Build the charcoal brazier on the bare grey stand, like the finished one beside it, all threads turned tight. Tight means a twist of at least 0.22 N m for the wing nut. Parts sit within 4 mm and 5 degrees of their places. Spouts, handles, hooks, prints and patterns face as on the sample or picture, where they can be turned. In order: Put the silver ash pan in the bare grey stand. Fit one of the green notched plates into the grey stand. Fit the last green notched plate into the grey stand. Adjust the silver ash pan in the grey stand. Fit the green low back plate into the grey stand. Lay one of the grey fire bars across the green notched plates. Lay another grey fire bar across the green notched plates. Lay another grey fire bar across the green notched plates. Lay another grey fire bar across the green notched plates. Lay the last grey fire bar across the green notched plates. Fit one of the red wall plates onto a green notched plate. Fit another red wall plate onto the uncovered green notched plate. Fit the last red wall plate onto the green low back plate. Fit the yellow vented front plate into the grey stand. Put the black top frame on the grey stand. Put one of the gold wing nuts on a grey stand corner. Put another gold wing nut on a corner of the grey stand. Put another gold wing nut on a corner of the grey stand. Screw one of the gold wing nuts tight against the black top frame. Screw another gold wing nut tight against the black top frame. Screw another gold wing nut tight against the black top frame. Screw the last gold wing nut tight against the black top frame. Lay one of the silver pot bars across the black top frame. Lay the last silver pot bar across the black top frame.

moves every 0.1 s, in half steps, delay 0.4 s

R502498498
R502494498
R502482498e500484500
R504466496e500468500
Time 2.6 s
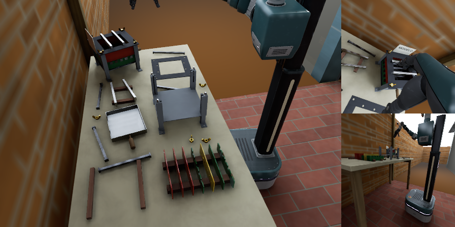C543 R467599537500600500400500498096t515488623i521606624m504606625r487607622l472604602e534595593

R504452496e500458498
R502454496e498460498
R502456498e498460500
R502454498e500458500
R502460498e500462502
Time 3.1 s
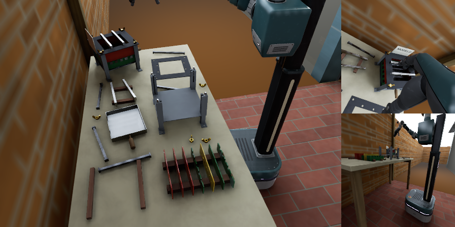C543 R467594537500600500400500498096t515488623i521606624m504606625r487607622l472604602e534591593

R502460496e500462500
R502462496e500464502
R504464498e500466502
R504474498e500472504
hold
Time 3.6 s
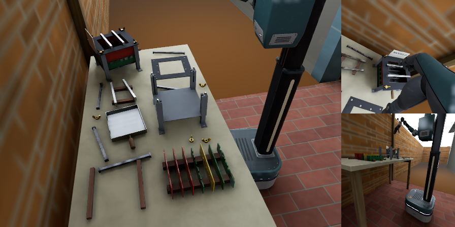C543 R467582537500600500400500498096t515488623i521606624m504606625r487607622l472604602e534579593

hold
hold
hold
hold
hold
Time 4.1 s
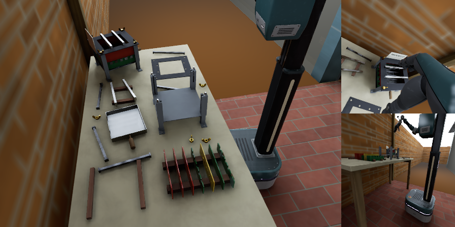C543 R467576537500600500400500498096t515488623i521606624m504606625r487607622l472604602e534571593

R502498496
R505502492496500500500
R507504489492500497500
R509508485490500495500e502504504
R510510481487500493500e502502504
R512512475483498491500e502504504
R516514471479498488500e500510504
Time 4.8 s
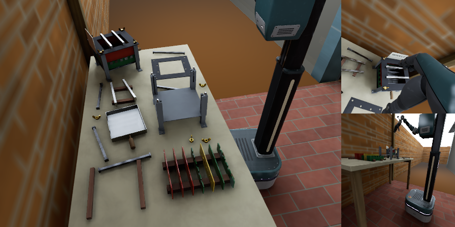C543 R467577536501600498400501498096t515488623i521606624m504606625r487607622l472604602e534572593

R519516467477500486500e500512504
R523516464473502484500e501516508
R525514460470502479500e503512508
R529510458466502477500e503512508
R532508456464504473500e503516508
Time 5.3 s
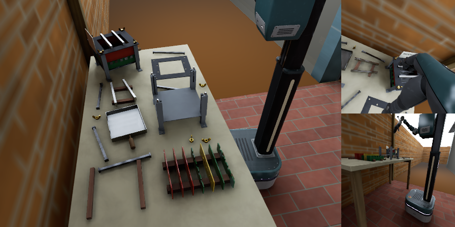C543 R470579530508599485400508497096t515488623i521606624m504606625r487607622l472604602e534573594

R536504455460506469500e503520510
R538500455459506467500e503518510
R540494455457508462500e505522512
R540488455455510456500e505522510
R539478459454510452500e507522513
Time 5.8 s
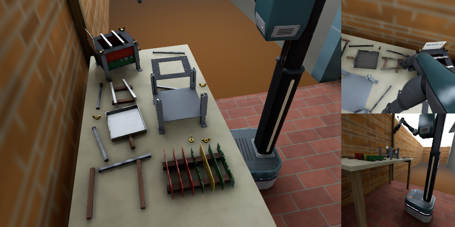C543 R478583518528584454404528493096t515488623i521606624m504606625r487607622l472604602e535576596

R539470463454512446500e507520513
R537462469455512440500e505522510
R530458474453512436500e505526510
R524452482453512430500
R517446491454512426500e511524517
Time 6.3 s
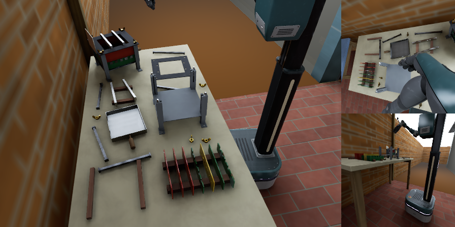C543 R488578505548542423421559483096t515488623i521606624m504606625r487607622l472604602e536582599

R506444498456512420500e515520519
R495442510457510414500e515522517
R485444517457506410500e511524513
R474448526457504408500e515526515
R461458531458502404500e513524513
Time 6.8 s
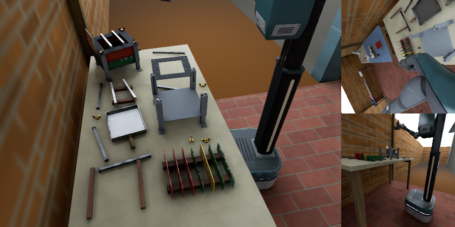C543 R494563501543474414466584458096t515488623i521606624m504606625r487607622l472604602e539588603

R447466532458502398500e511518511
R428478522461502392500e506512504
R409492507463502387500e496500496
R398514494465502383500e487492487
R396538490466502379500e485488485
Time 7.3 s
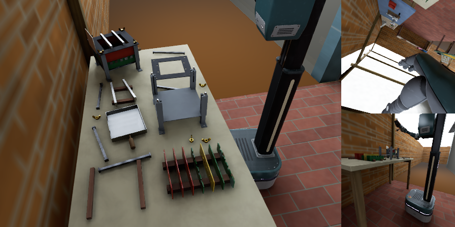C543 R484547508491426434531561427096t515488623i521606624m504606625r487607622l472604602e542593607

R404560490466502379500e485484485
R416582491466502377500
R431600490466502377500e487482487
R449612488468504377500
R469622485468506377500
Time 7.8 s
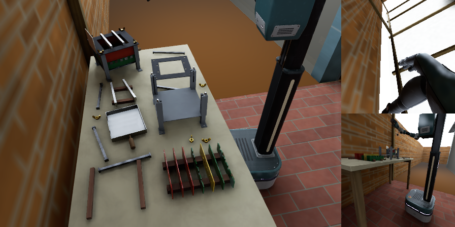C543 R455552511420459457554480418096t515488623i521606624m504606625r487607622l472604602e541592606

R487630491468512373500
R500634506472522373500e493480489
R510626525476532380500e496482494
R521616536479540386500e498488496
R531600541481546392500e498486496
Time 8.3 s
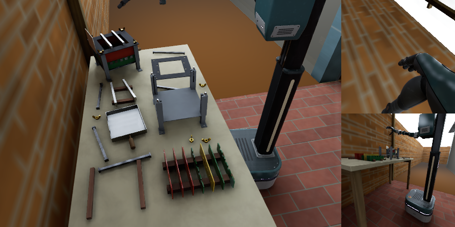C543 R440585508422547459489425435096t515488623i521606624m504606625r487607622l472604602e538588602

R543590542484548396500e498488496
R549576538490552405500e496490494
R548564532497552415500e489492485
R537552519508550430500e482492472
R519540508518548447500e473492458
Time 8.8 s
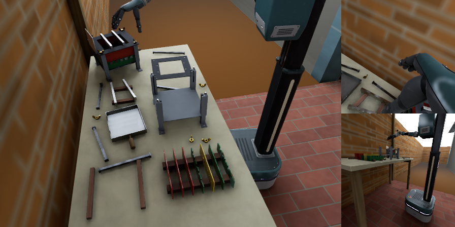C543 R447619517488589456409473470096t515488623i521606624m504606625r487607622l472604602e537584600

R508530501527548462500e470494449
R504520500530548472500e468496445
R502514504532548480500e472500448
R501508508531546486500e474498448
R501504510529546490500e478496450
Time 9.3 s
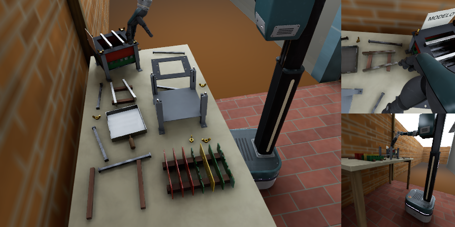C543 R457634523525585454408536517096t515488623i521606624m504606625r487607622l472604602e534581595

R501498508529546494500e482498452
R503494508528544498500e484498455
R504492506526540500500e485500457
R504488506524538504500e487496459
R504486506522534506500e489498463
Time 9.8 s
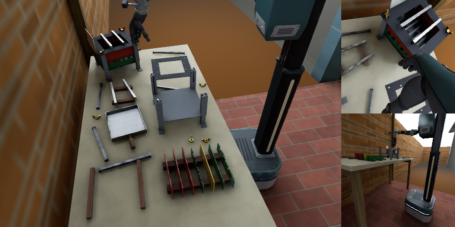C543 R457637526522592467433538564096t515488623i521606624m504606625r487607622l472604602e527579582

R505486506522530506500e491500465
R506486504517528507500e490504469
R506486502515524507500
R506486502513520507500
R506488502512516505500
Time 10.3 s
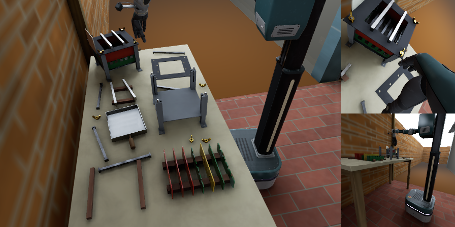C543 R457635529510598483461520590096t515488623i521606624m504606625r487607622l472604602e524578572

R504490500510512505500
R504492498508508505500
R504494498504506502500
hold
hold
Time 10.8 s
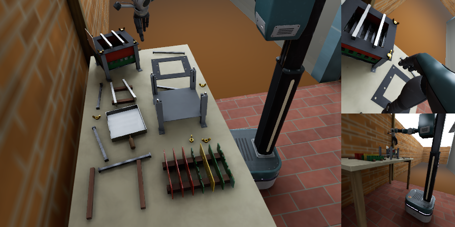C543 R458631531502600494479506597096t515488623i521606624m504606625r487607622l472604602e523578566

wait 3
R504498496
hold
R504498496
hold
hold
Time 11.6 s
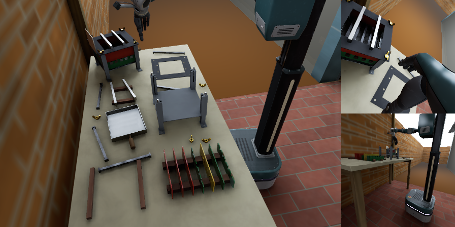C543 R458631531501600496482504598096t515488623i521606624m504606625r487607622l472604602e522577565

hold
Ri501500500r500495501
Rm501500500r500472499l501485506
Ri502500500m502500500r501440477l505454502
Rr502442452l507437477
Rr505467448l506454454
Rr502493472l504483460
Rr500500492l501499481
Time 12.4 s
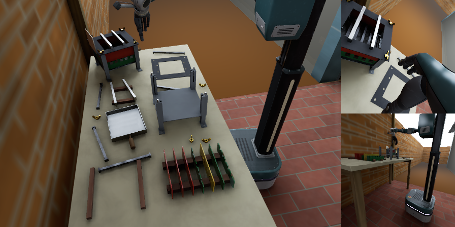C543 R458631530501600496482504598096t515488623i522605624m504606625r487597623l472601604e522577565

Rr500500498l500501494
Rr500500496l500500496 B500501500
B501507502
B503517504
B505528507
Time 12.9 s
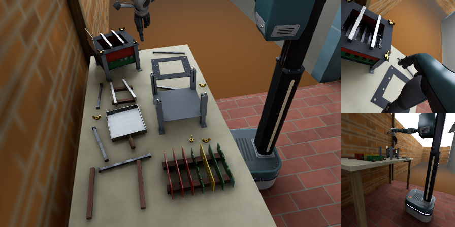C543 R458631530501600496482504598096t515488623i523606624m506606625r490540570l479539563e522577565

B506537509
B507545511
B508552512
B509558514
B509562515
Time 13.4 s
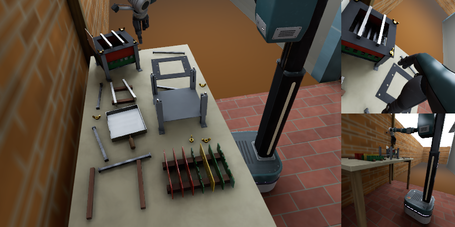C543 R457631520501600496481504598096t515488623i523606624m506606625r490540566l478539560e521577557

B510565516
B510566516
B510566516
B509564516
B509561515
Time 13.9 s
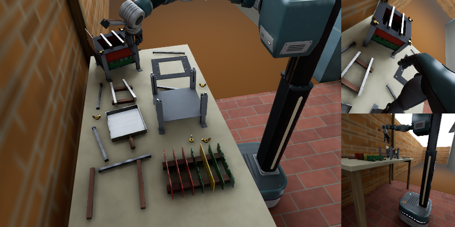C543 R453631481501600496476504597096t515488623i523606624m506606625r490540566l478539560e515577523

B509556513
B508550512
B507543510
B505534508
B504525506
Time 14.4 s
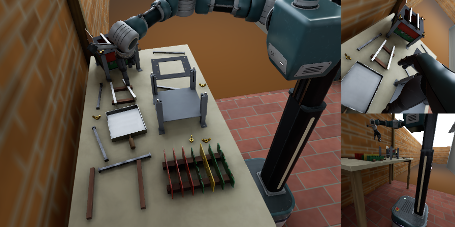C543 R451631436501600497470504595096t515488623i523606624m506606625r490540566l478539560e511577482

B502515504
hold
hold
R502502504i501498501 B500500500
R502522500t500505501i500494501m500495500e499504492
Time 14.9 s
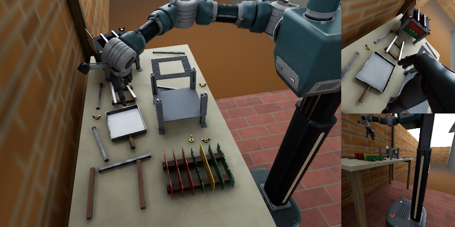C543 R451631412501600497467503594096t515488623i523606624m506606625r490540566l478539560e509577457

R504546494i500494501e499508492
R504570494t500504501m500495500e497524492
R502590500t500505501i500499500m500499500e496542494
R502602502t500512502i500495501m500495500r500501498l501501498
R504602502t500501500i501500500m500498500r500501500l501500500
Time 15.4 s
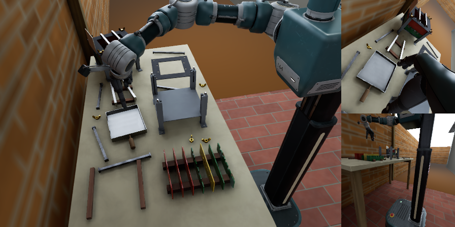C543 R451634411501600496467504594096t515491624i524601625m506604625r490540566l478539560e509578455

R504602500i500501500
R504602498r500500501
R504600498
R504592500
R502572500
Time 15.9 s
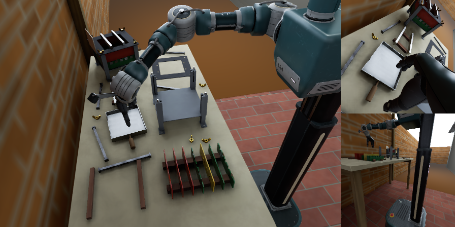C543 R451659411501600497467504594084t515498625i524597626m506598625r490541566l479539559e508588453

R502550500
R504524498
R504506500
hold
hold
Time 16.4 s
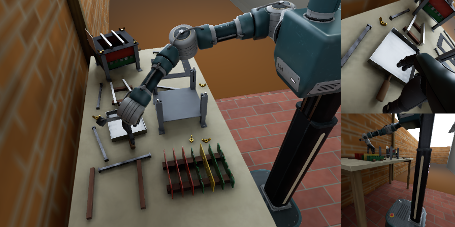C543 R451683411501600497467504594089t515495624i523599626m506599625r490540566l479539560e510604448

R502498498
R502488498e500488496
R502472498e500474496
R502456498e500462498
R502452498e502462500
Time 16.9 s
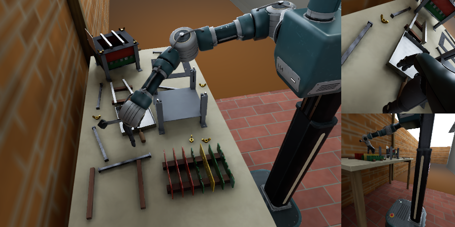C543 R451685412501600497467503594089t515495624i523599626m506599625r490540566l479539560e510606447

R502456500e500462498
R504462500e500466498
R502466498e502470496
R502474498e503474492
Re505486492
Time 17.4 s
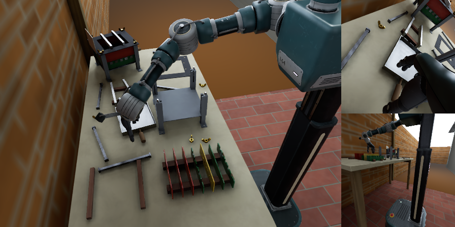C543 R451676411501600497467504594089t515495624i523599626m506599625r490540566l479539560e510598448

hold
hold
hold
hold
R513514507
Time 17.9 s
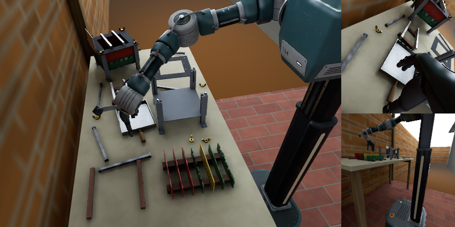C543 R451670412501600497467504594089t515495624i523599626m506599625r490540566l479539560e510591447

R525532516
R534548525
R536554527
R534550523e506520521
R525534514
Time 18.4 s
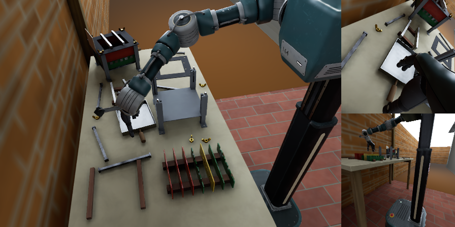C543 R451671412501600497467503594089t515495624i523599626m506599625r490540566l479539560e510591448

R513516507
hold
hold
R502498498
R504500498
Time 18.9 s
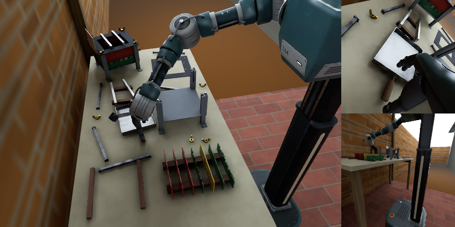C543 R459684418501600497467503594089t515495624i523599626m506599625r490540566l479539560e511596455

R504510500
R504522502498498500500
R504530502
R504530500
R504528498
R502524498
R502514500
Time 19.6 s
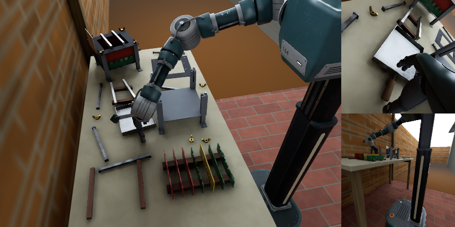C543 R460687419501600496466504594089t515495624i523599626m506599625r490540566l479539560e512598455

R502504498
Rm501501500
hold
Rt500503500i500498500m501497500
Rt500505500i500496500m500495500
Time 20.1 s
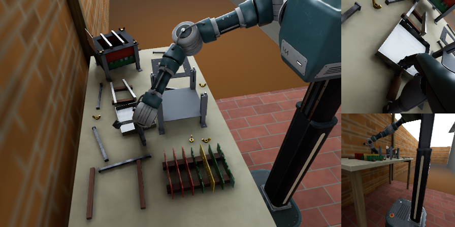C543 R460694419501600496466504594089t515495624i523599626m506599625r490540566l479539560e513603453

Rm500495500
Rt500504500i500497500m500494501
Rt500505500i500496500m500494501
Ri500501500m500495500
Rt500504500m500501500
Rt500505500i500498500m500498500
Rt501520500i500489501m500490500r500500498l500500498
Rt502533496i499482500m500481498r500500497l500500497
